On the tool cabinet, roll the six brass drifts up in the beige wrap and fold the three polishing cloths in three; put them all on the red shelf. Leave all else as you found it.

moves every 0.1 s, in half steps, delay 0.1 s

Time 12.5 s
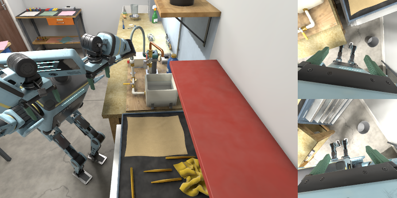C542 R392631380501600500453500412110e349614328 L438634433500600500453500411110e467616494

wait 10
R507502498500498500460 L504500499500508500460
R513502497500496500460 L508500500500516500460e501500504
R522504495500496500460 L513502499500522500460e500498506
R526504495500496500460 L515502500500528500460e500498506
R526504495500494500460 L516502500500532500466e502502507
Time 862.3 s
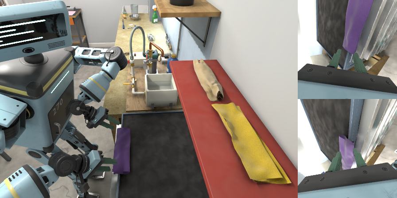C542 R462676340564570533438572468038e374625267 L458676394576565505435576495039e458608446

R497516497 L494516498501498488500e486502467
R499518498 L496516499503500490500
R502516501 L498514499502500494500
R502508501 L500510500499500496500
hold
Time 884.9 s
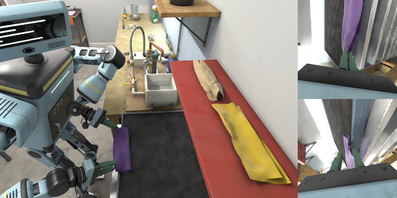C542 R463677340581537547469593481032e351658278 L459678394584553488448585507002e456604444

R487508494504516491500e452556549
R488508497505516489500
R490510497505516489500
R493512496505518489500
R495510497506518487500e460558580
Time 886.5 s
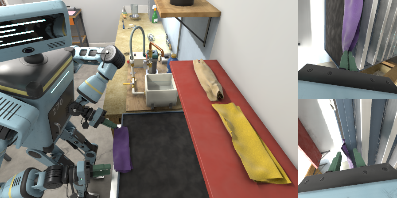C542 R460682339595517524483598495037e331684313 L459678394584553488448585507002e456604444

R499502510502498499500e499506510 L498500501
R499504510 L498500501501500498500
R501500511501498498500 L498498499
R501502513 L498500499
R499502512 L498500501500498500500
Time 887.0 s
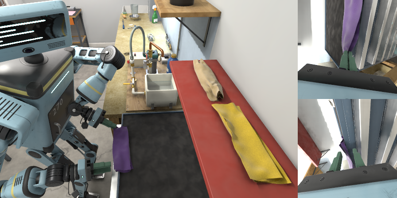C542 R460682342595516526485599496034e332686315 L458678394585552488449586507002e456604444

R499502512500498500500e499506512 L498500501
R499502510e499504510 L498500499
R499504510501498498500e499504510 L498500499
R501504513 L498500501
R501504513500498500500 L498500501499500498500
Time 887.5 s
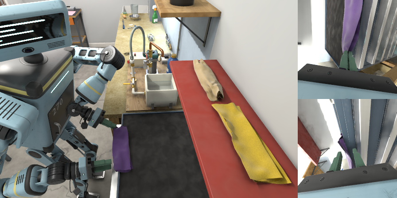C542 R460683345595515527486599496034e331687318 L457678394585552489449586507002e456604443

R501500513 L498498499
R499502510501498498500 L498500499500498500500
R501500511e501504511 L498500499
R504502509e505508514 L498500501
R508502510e507510512 L498500501501500498500
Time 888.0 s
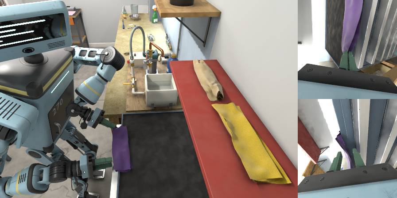C542 R460683349595514529487599496034e332688321 L457678394585551490449586506002e455605442

R508502508e510508509 L498500499
R508498508e510508509 L498498499
R506500508e508508508
R509502506e510508509 L498500501500498500500
R509500506e510508509
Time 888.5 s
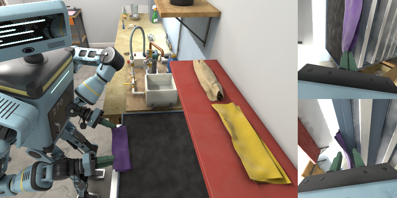C542 R462684351595514529486599496034e335691323 L456678395586551490450586506002e455605442

R509500506e509508513 L496500499
R507502506e508510517 L496500499501500498500
Re505506512
R502500501
hold
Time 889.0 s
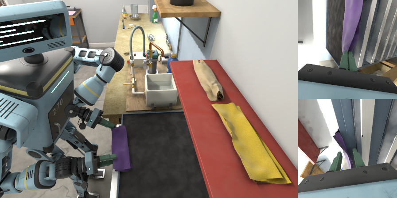C542 R464684352595514529486599496034e336693326 L456678394586550491451587506002e455606441

R500500500
hold
R502498501500498500500
R504492501
R504492501
hold
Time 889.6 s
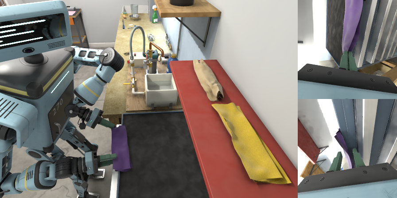C542 R464683353595514530487599496034e337693326 L456678394586550491451587506002e455606441

hold
hold
R502500501
R504500501
R504500501
hold
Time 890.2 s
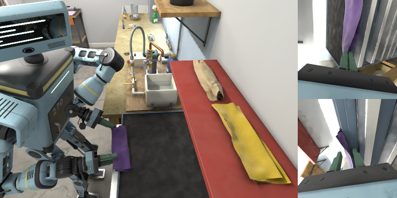C542 R465682353594514530487599496034e338693326 L456678394586550491451587506002e455606441

R502500501
R504500499
R504500499
R504500501
hold
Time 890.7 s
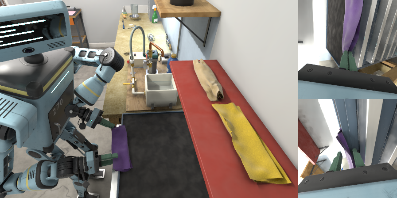C542 R466682353594514530487599496034e339694326 L456678394586550491451587506002e455606441

R502500501
R504500499
hold
R504500501
hold
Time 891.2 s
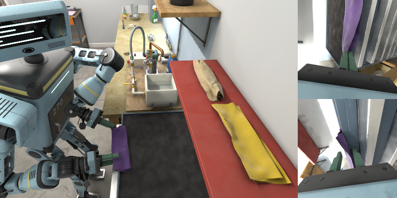C542 R467682353594514530486599496034e340694326 L456678394586550491451587506002e455606441

R504500501
hold
R504500499
hold
R500500500
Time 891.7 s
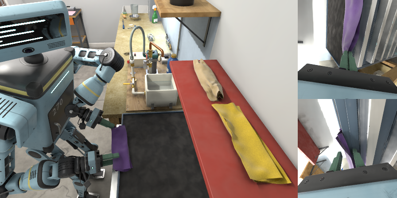C542 R467682353594514530486599496034e341694326 L455678394586550491451587506002e455606441

hold
hold
hold
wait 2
R498500499
hold
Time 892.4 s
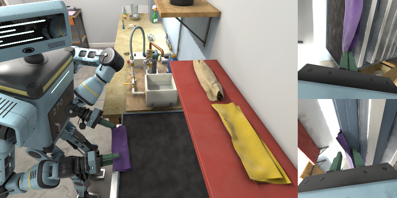C542 R467682353594514530486599496034e340694326 L456678394586550491451587506002e455606441

R498498499
hold
hold
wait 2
R500496500
R500492500
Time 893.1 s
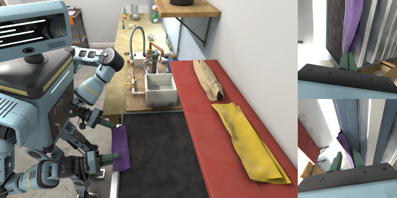C542 R467682353594514530487599496034e340694326 L456678394586550491451587506002e455606441

R500488500
R500488500
R500488500
R500488500
R500490500
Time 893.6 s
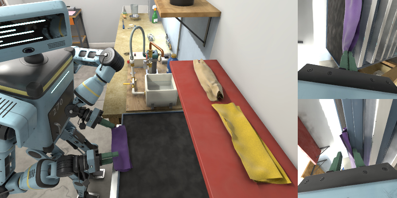C542 R467679353594514530487599496034e341695327 L456678394586550491451587506002e455606441

R500492500
hold
R500498500
hold
hold
R500500500500500500466
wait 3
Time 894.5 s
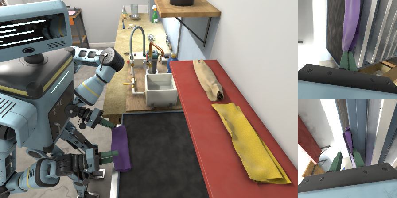C542 R467677353594514530487599496034e342695327 L456678394586550491451587506002e455606441

hold
hold
hold
hold
hold
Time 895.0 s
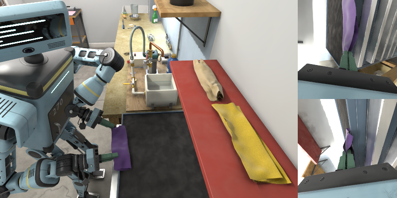C542 R467677353594514530487599496002e342695327 L456678394586550491451587506002e455606441

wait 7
R504496499 L506494500500498500500
R506490500 L512490501501496498500
R510486501499502502500 L516486500499494498500
R512482501 L521482499499494498500
R513480499 L523478500501494496500
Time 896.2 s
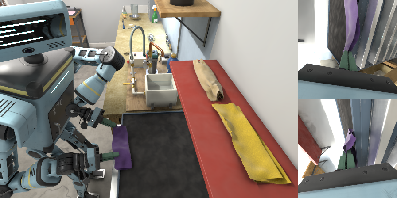C542 R469675353595515529486599496002e345697328 L459675394587549494452587503002e455604442

R513480497499500502500 L523480500501492496500
R515480498 L525480500
R517480498499500504500 L525478498499496498500
R518480501499500504500 L525478498499496498500
R519480499499500504500 L525480498501496496500
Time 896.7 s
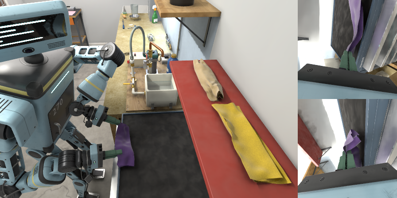C542 R473669353594517529483598495002e354699328 L466669394589546498454589501002e456600445

R519480499498500506500 L525480500
R519480499 L525480500501498498500
R519480499499500504500 L525480500499496498500
R519480499498500506500 L523480498499496498500e498482508
R519480497498502506500 L523478498501498498500
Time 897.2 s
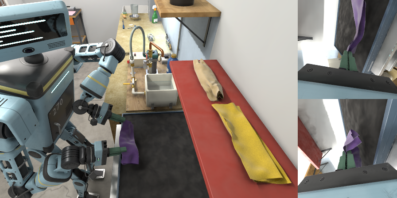C542 R478663353593522529479598494002e366700327 L472663394590544501456590499002e456596448

R521480497499502504500 L525478498
R521480497499502504500 L525480498501500498500
R521478499499502504500 L525478498499500498500
R519478499498502506500 L523478498499500498500
R519478499 L523478500501500498500
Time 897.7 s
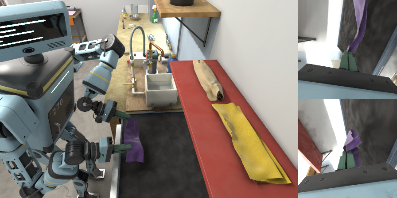C542 R484658352593526527475597493002e379699326 L479657394590543502457590499002e456593452

R521478497499502504500 L523480500501500496500
R521480497498502506500 L523480498
R519482499 L521482499
R515484500499502504500e534494505 L518484501
R511488499e525496507 L513488499
